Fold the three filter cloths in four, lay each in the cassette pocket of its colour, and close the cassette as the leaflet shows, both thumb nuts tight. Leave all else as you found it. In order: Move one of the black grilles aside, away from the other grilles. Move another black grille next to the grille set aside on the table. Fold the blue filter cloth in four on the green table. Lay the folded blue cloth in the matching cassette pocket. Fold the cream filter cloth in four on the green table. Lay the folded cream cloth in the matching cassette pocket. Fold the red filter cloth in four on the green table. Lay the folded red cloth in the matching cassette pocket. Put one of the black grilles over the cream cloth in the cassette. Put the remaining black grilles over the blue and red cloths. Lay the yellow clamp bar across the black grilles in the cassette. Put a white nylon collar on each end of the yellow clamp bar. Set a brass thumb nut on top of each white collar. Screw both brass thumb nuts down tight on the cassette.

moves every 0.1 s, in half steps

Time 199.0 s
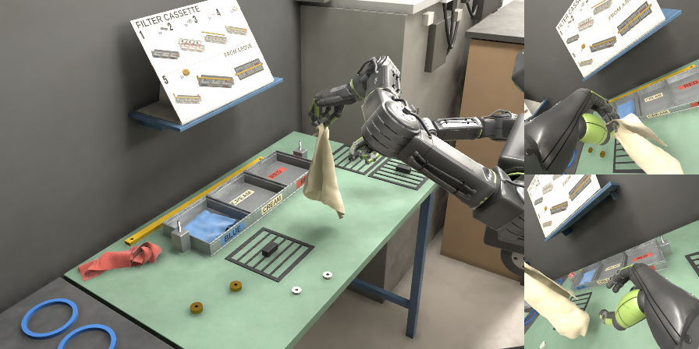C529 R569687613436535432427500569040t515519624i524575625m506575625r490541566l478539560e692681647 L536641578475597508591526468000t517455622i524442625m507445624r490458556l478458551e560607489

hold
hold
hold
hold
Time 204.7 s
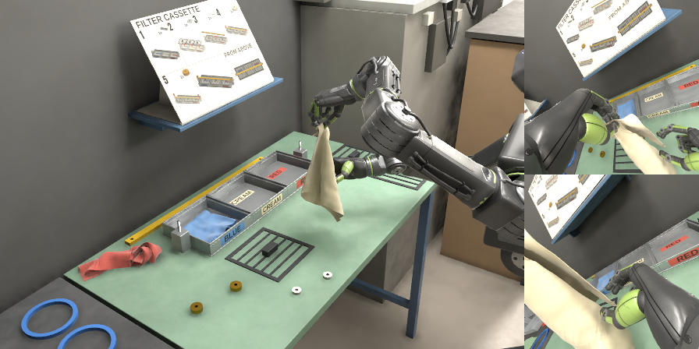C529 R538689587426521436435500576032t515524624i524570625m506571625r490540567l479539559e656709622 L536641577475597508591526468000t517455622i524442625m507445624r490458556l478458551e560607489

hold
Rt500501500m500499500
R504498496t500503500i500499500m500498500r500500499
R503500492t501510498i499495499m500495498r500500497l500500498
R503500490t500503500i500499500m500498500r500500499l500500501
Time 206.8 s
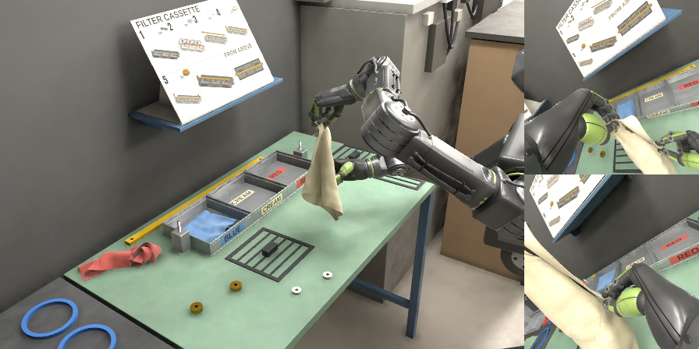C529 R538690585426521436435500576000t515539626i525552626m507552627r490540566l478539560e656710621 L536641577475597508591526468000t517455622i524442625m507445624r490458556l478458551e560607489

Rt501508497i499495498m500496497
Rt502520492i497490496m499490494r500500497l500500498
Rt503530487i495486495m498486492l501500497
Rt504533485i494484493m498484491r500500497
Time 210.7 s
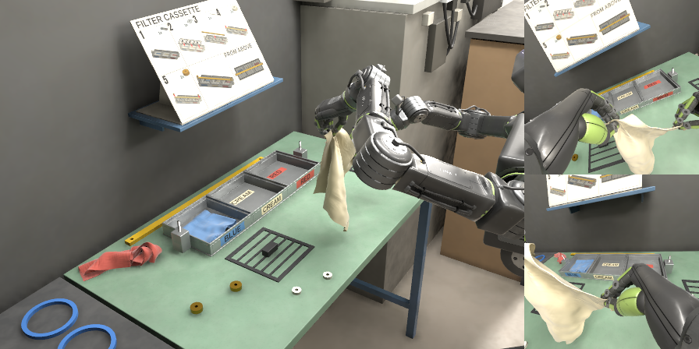C529 R562678604452570447423495563000t514542625i526546624m507551626r490543556l478542551e667676648 L543646575502597525585511449000t517455622i524442625m507445624r490458556l478458551e554617475

R525472514515494489500 L510512497503508492500
R525472514515494489500 L510514499505508492500
R525472514515494487500 L510514501505508492500
R523472515515496487500 L510514499505508492500
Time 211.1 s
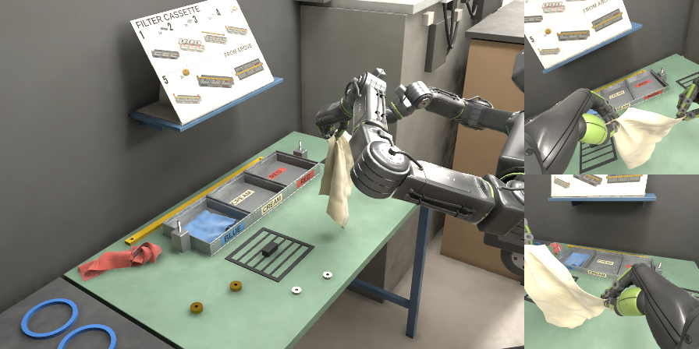C529 R568673608461579454420495559000t514542625i526546624m507551626r490543556l478542551e668669650 L545649575510596527583507444000t517455622i524442625m507445624r490458556l478458551e553621473

R523472515515496487500 L512514499505508492500
R525472512515494489500 L512514499505508492500
R525472512515494489500 L510514501506508494500
R523474511515494487500 L512514503505508492500
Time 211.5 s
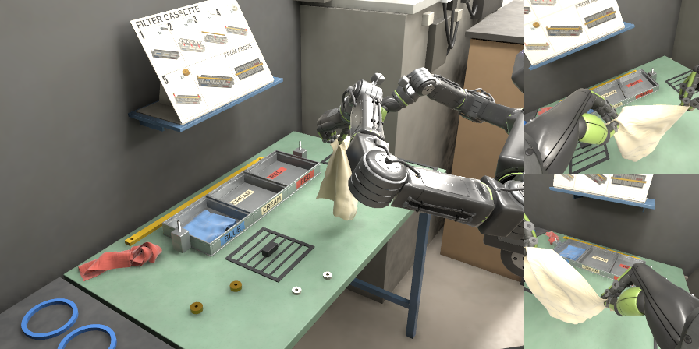C529 R573667611469587462417495556000t514542625i526546624m507551626r490543556l478542551e668663651 L547653575517594530579505439000t517455622i524442625m507445624r490458556l478458551e551625471

R520476507515494487500 L514510505503508492500
R520476507515494489500 L514510507503508492500e498506500
R520476507515496489500e492470501 L516510507505508492500
R520476507515496487500e492466501 L516510507506508494500
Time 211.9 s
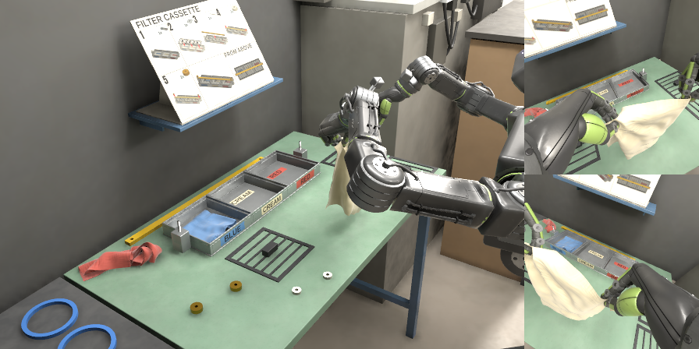C529 R578663614479593471415497552000t514542625i526546624m507551626r490543556l478542551e666657651 L550655577525591532576502435000t517455622i524442625m507445624r490458556l478458551e551627470

R520476507515494487500 L516510505506508494500
R518476507515494487500 L514512505505508492500
R518478507513496489500 L514510507505508492500
R512484501508496493500 L508504503
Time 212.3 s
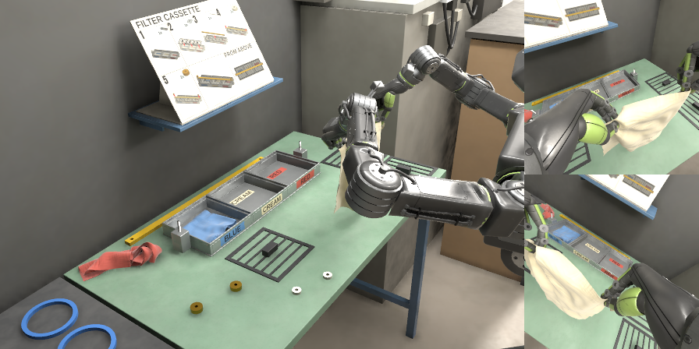C529 R582658616489597481413500548000t514542625i526546624m507551626r490543556l478542551e664651651 L554658579532589533572500430000t517455622i524442625m507445624r490458556l478458551e550630470

R506494500504498498500 L504500500
hold
hold
R500498498
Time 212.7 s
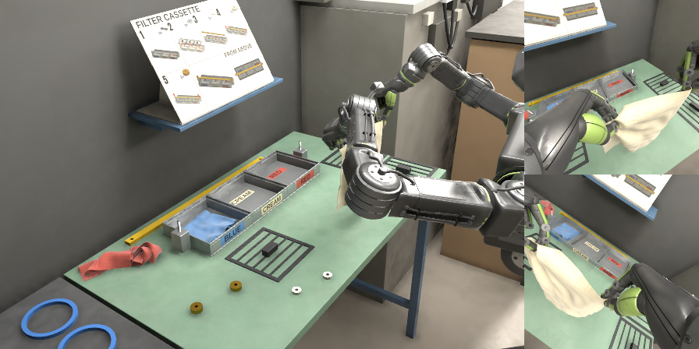C529 R583658616490598482412500548000t514542625i526546624m507551626r490543556l478542551e664650651 L554658579533588534571500430000t517455622i524442625m507445624r490458556l478458551e550630470

hold
hold
hold
hold
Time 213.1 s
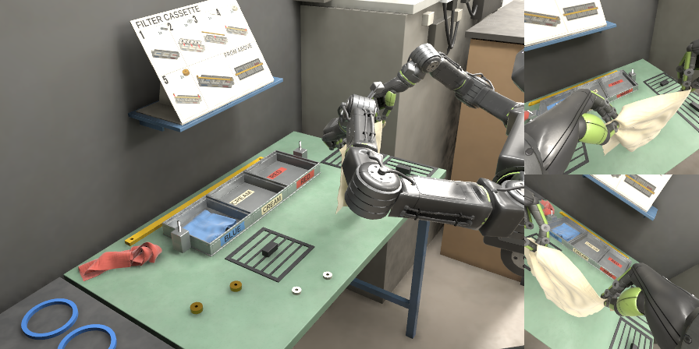C529 R583658616490598482412500548000t514542625i526546624m507551626r490543556l478542551e664650651 L554658579533588534571500430000t517455622i524442625m507445624r490458556l478458551e550630470

hold
hold
hold
hold
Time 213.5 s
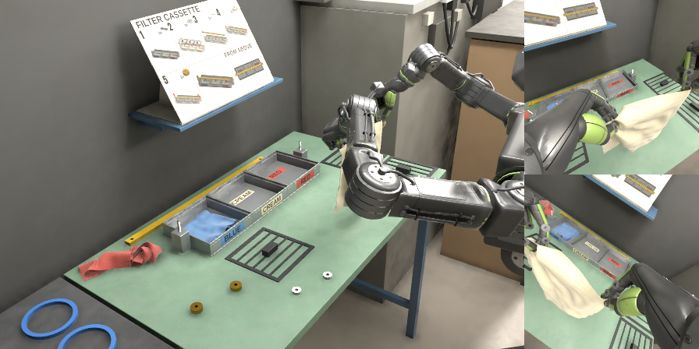C529 R583658616490598482412500548000t514542625i526546624m507551626r490543556l478542551e664650651 L554658579533588534571500430000t517455622i524442625m507445624r490458556l478458551e550630470

hold
hold
hold
hold
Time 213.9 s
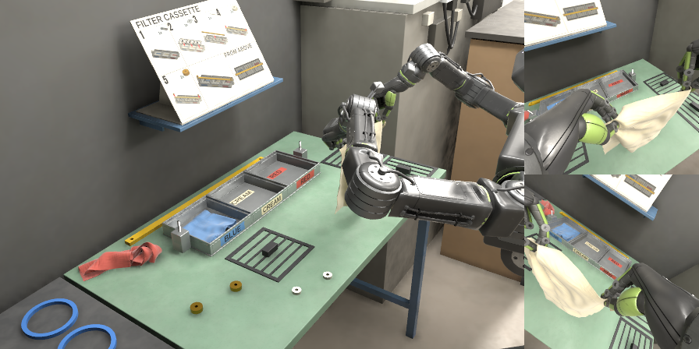C529 R583658616490598482412500548000t514542625i526546624m507551626r490543556l478542551e664650651 L554658579533588534571500430000t517455622i524442625m507445624r490458556l478458551e550630470

hold
R479498515 L479500515
R456500533 L454504531
R445502542 L443506540
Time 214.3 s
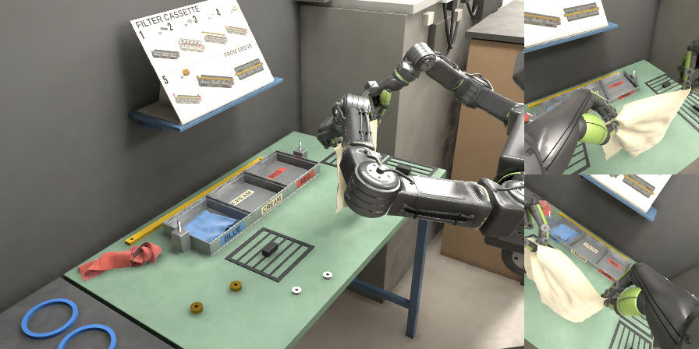C529 R578658620490598482412500548000t514542625i526546624m507551626r490543556l478542551e661650650 L549658583533588534571500430000t517455622i524442625m507445624r490458556l478458551e549631474

R445502542 L444506538
R449500541 L446504536
R451498539 L448502536
R450498537 L448502536
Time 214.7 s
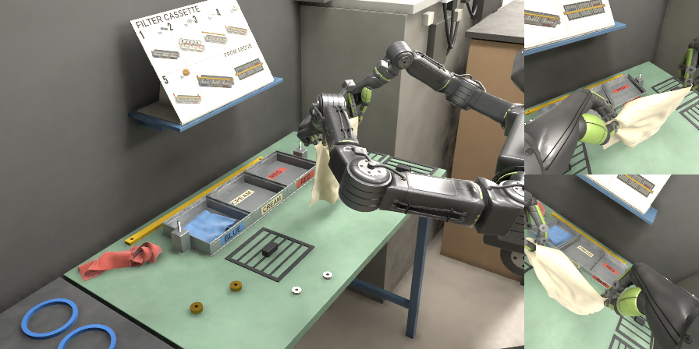C529 R566659630491598482412501547000t514542625i526546624m507551626r490543556l478542551e655651648 L537660592533588533571500430000t517455622i524442625m507445624r490458556l478458551e548634483

R449500540 L446504536
R447500540 L444504538500500500500
R447500540 L444504538
R449500540 L446502536
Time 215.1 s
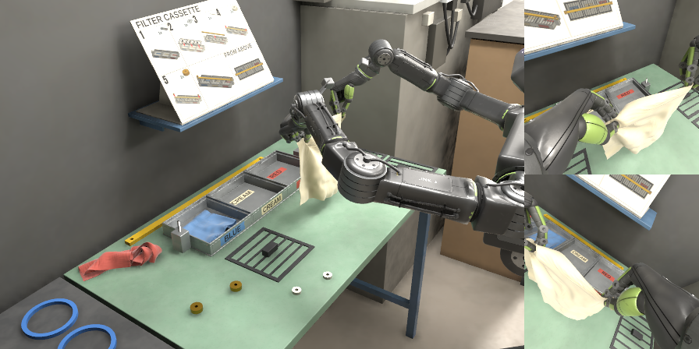C529 R554659639491598482412501547000t514542625i526546624m507551626r490543556l478542551e647649645 L524661600534588533571499429000t517455622i524442625m507445624r490458556l478458551e549637496

R452498537 L450504533
R471498522 L469500520
hold
hold
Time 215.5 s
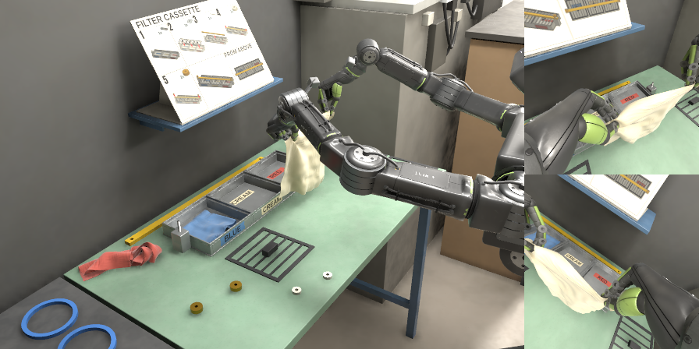C529 R547660644491598482412500548000t514542625i526546624m507551626r490543556l478542551e642648642 L517662606534588533571499429000t517455622i524442625m507445624r490458556l478458551e551638505

hold
hold
hold
R500498498 L500500498
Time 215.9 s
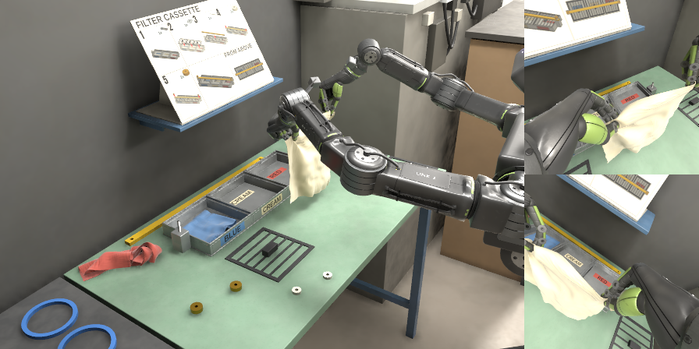C529 R547660644490598482412500548000t514542625i526546624m507551626r490543556l478542551e642648642 L517662605533588533571500430000t517455622i524442625m507445624r490458556l478458551e551638505

R500496496
R500496496
hold
hold
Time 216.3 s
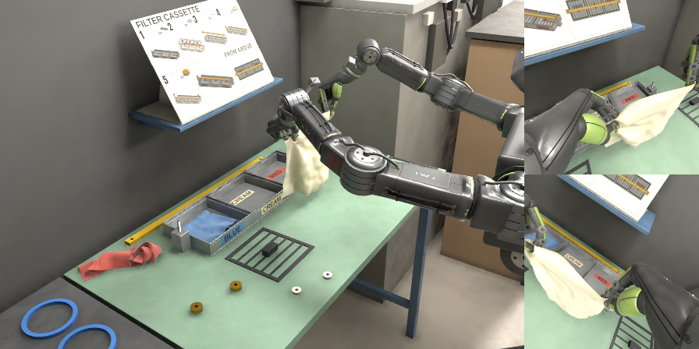C529 R547660644490598482412500548000t514542625i526546624m507551626r490543556l478542551e642648642 L517662605533588533571500430000t517455622i524442625m507445624r490458556l478458551e551638505

hold
hold
hold
R504516496 L504518496
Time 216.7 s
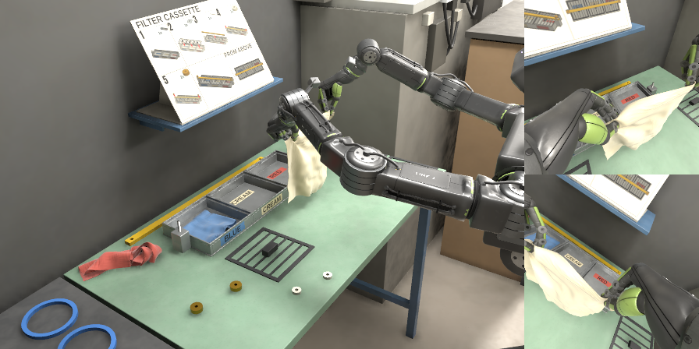C529 R547660644490598482412500548000t514542625i526546624m507551626r490543556l478542551e642648642 L517662605533588533571500430000t517455622i524442625m507445624r490458556l478458551e551638505

R506536494 L508538493
R508546495 L508546493
R508544495 L508542493
R515540487 L517540487
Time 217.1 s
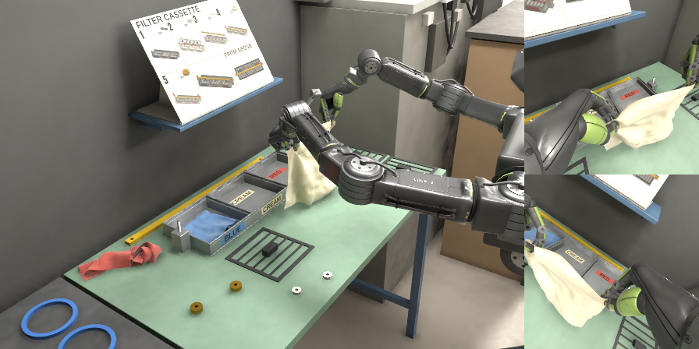C529 R548667643490598482412500548000t514542625i526546624m507551626r490543556l478542551e644654643 L518670605533588533571500430000t517455622i524442625m507445624r490458556l478458551e550643502

R527538480 L525540480
R531536478 L530538476
R529536478 L530538476
R529538478 L528538476
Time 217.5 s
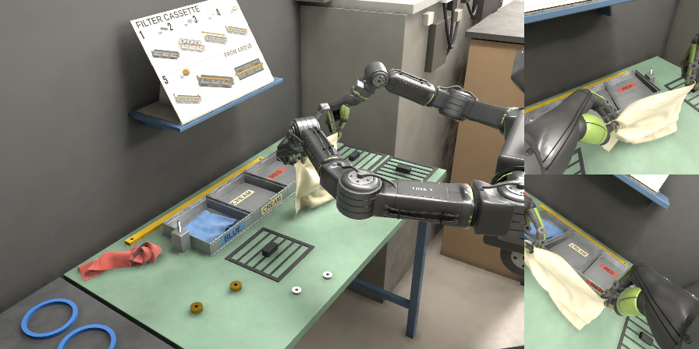C529 R554677639490598482412500548000t514542625i526546624m507551626r490543556l478542551e651660646 L524680600533588534571500430000t517455622i524442625m507445624r490458556l478458551e547647494

R529540478 L529538478
R532538476 L532538476
R534536474 L536536474
R536536474 L536534472
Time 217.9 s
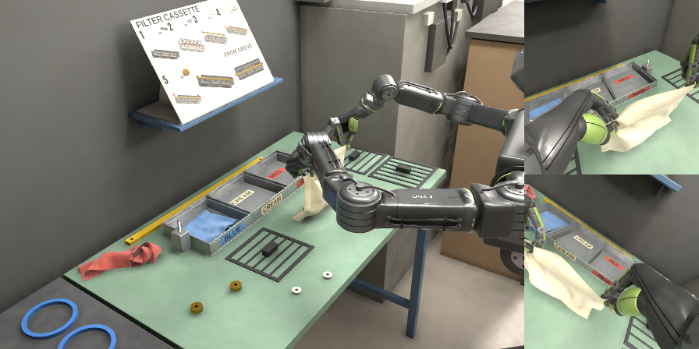C529 R560686634490598482412500548000t514542625i526546624m507551626r490543556l478542551e658665648 L530689596533588534571500430000t517455622i524442625m507445624r490458556l478458551e546651486

R536536474 L536536472e496510470
R534536474 L536536474e498508472
R536536474e528516506 L536536474e500512474
R536534474e530508506 L536534474
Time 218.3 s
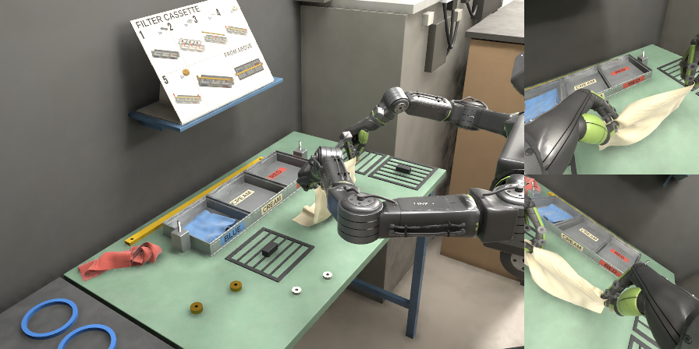C529 R568695629490598482412500548000t514542625i526546624m507551626r490543556l478542551e665670649 L538697590533588534571500430000t517455622i524442625m507445624r490458556l478458551e546653480

R534536474 L536536474
R532530474 L534528474500502500500
R532524476 L532522474
R532518476 L532520476
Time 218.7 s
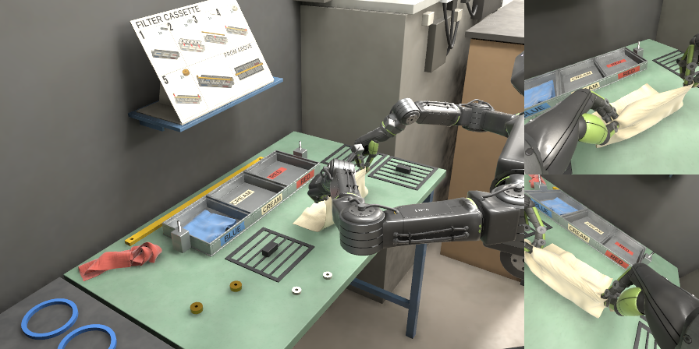C529 R575702623490598482412500548000t514542625i526546624m507551626r490543556l478542551e671673650 L545704585533588533571500429000t517455622i524442625m507445624r490458556l478458551e546656474

R532518476 L532520476
R532520476 L532520476
R532520476 L532518476
R532518476 L532518476
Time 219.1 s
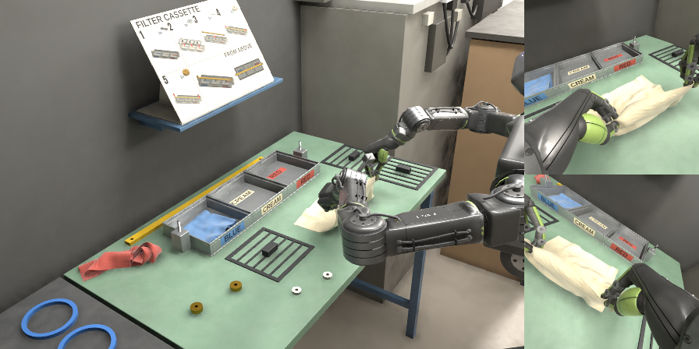C529 R581706619490598482412500548000t514542625i526546624m507551626r490543556l478542551e676674650 L551708580533588533571500430000t517455622i524442625m507445624r490458556l478458551e547659470

R528516476 L531516478e503506484
R519510485 L519510485
hold
hold
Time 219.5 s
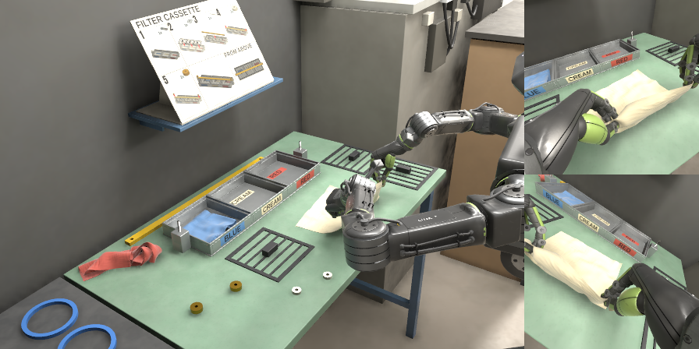C529 R586709615490598482412500548000t514542625i526546624m507551626r490543556l478542551e679675650 L556711576533588533571500430000t517455622i524442625m507445624r490458556l478458551e548660467

hold
hold
R479490511500496498500 L490490505498492502500
R456482525498494494500 L481484511494484504500
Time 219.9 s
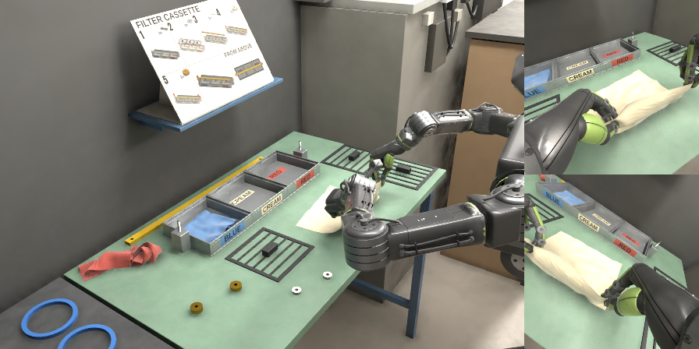C529 R584708616491598482412501547000t514542625i526546624m507551626r490543556l478542551e677675650 L555710577532589533572500431000t517455622i524442625m507445624r490458556l478458551e547660468

R446478530498492494500 L475482516492480507500
R448482530498492494500 L475484516492480507500
R454494525496494494500 L475494516492478505500
R459508523495496492500 L475508516490476503500
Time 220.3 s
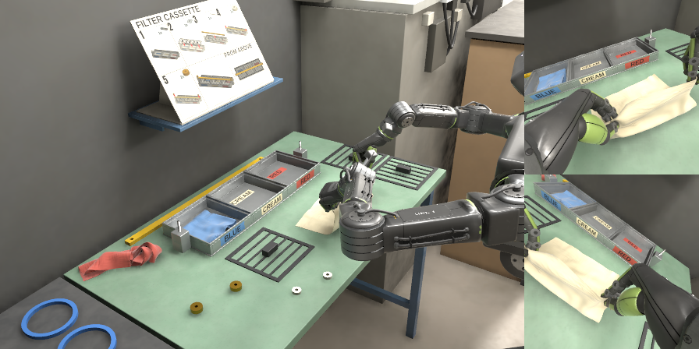C529 R573705623497598478409507542000t514542625i526546624m507551626r490543556l478542551e667674649 L549708581523592532582499443000t517455622i524442625m507445624r490458556l478458551e547659475

R461518521497498490500 L473514516490474501500
R459518521497498490500 L473514516490474501500
R459518521495498492500e457496487 L473514516490474501500e499494548
R461520523497498492500 L475514514488474501500
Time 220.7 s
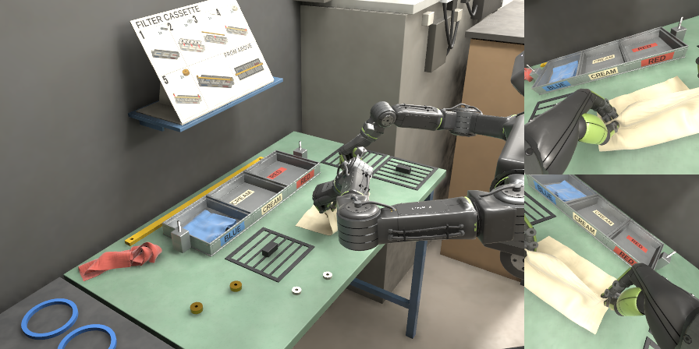C529 R565709627504597475409514540000t514542625i526546624m507551626r490543556l478542551e658674646 L543711584518594530591496458000t517455622i524442625m507445624r490458556l478458551e546659484

R467522520497498490500 L479514511488478501500
R471526516495498490500 L485518509490482501500
R471530514495498490500 L485520509490482499500
R475528514497498490500 L486520507492482499500
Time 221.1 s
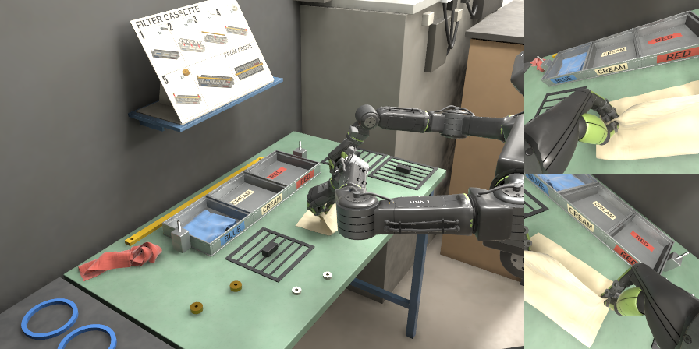C529 R557716632513595472410523537000t514542625i526546624m507551626r490543556l478542551e649674643 L538716587514596524597492475000t517455622i524442625m507445624r490458556l478458551e547659493

R484516507 L492512503
L498502500498496500500
R502496498
hold
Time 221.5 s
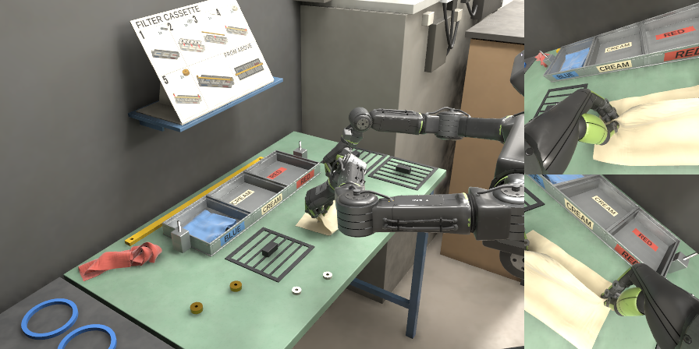C529 R555718633516595471411526537000t514542625i526546624m507551626r490543556l478542551e646675641 L537718588513597522598491481000t517455622i524442625m507445624r490458556l478458551e548660496

hold
hold
R496502500 L500500500498498504500
R494508502502500500500 L500504502497496508500
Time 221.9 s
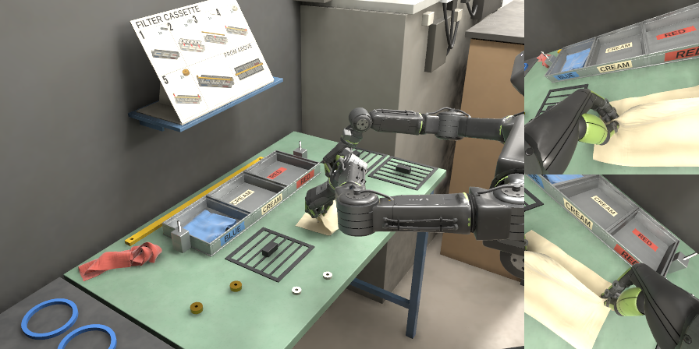C529 R554719633515595472411526537000t514542625i526546624m507551626r490543556l478542551e646675641 L536718588511597521598493482000t517455622i524442625m507445624r490458556l478458551e548660496

R494510504 L500504504497496510500
R494508504502498498500 L500504502497494508500
R492508505 L500504502497494508500
R492508505504500500500 L498506502497494510500
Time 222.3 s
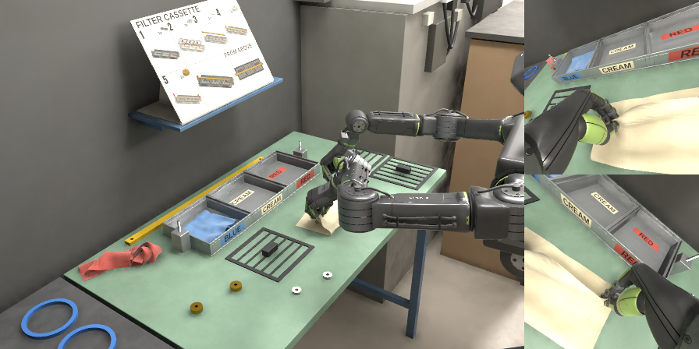C529 R553722635517595473411526536000t514542625i526546624m507551626r490543556l478542551e644675639 L536720589504598519599499486000t517455622i524442625m507445624r490458556l478458551e549660500

R492508503504500500500 L500506504499494508500
R494508502 L500504504499496508500t501480491
R496504502t503520491i496495497m499492494r500499502l500499501 Lt500489495i498508497m499505497r500501502l500501501
Rt501500498i498508501m499506499r500498507l501499503 L502498498498498502500t499506501i499498500m500495500r500502506l501501503
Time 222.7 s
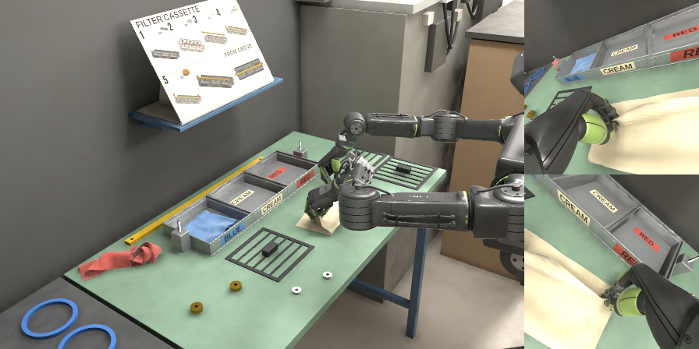C529 R551723636517595474411526537000t514543625i525547625m507552626r490542557l478541551e642675638 L535721590499598518599503489000t517455622i523442625m506445624r490458557l478459551e550661503

Rt501486500i499517502m499515500r500498506l501497506 Lt498518502i500492500m500489501l501503506
Rt501483500i499521501m499516500l501498507 Lt498520502i501491500m500488501l501502507
Rt501483500i499519499m500512500r500500502 L500498498t499515502r500500502
Rt500493500i499509499m500504500r500500502 Lt500506501r500500502
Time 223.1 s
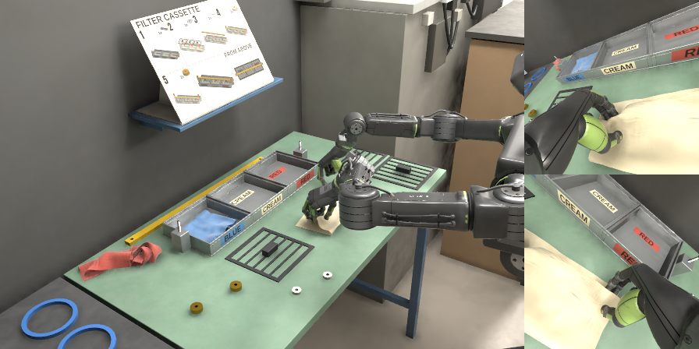C529 R551723636517595474411526537027t515526624i524568626m506568625r490541563l479539558e642675638 L535721589498598517599503489026t515474624i524433625m506433625r490460562l479461558e550661503

Ri500501499r500500502 Lr500500502
Rt500501500i500498500r500500502l500500501 Lr500500502l500500501
Rt500501500r500500502 Lt500499500r500500502
Lr500500502
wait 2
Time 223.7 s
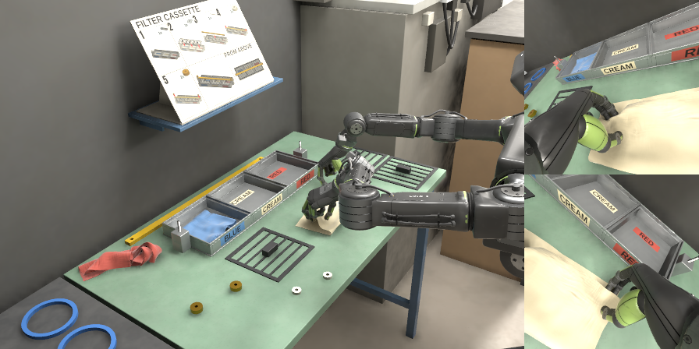C529 R551723636517595474411526537027t515526624i523567626m506568625r490541566l479539560e642675638 L535721589499598517599503489026t515474625i524432625m506432625r490460566l479461560e550661503

R496486502t500499500i500501500m500501500 L496486498t500501500i500499500
R490474505t500498500i500502500m500502500 L490474499t500502500i500498500m500498500
R488468507 L486468499
R490470505502498500500t500498500i500502500m500502500 L488470497500502500500t500502500
